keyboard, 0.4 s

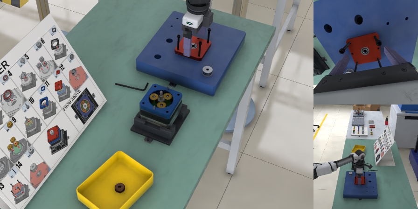R 122 949 1145, 0 100 0, 45 1 89, 104. Camera 1024, 0 73 68, 100 -1 0

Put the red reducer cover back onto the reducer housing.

> f13
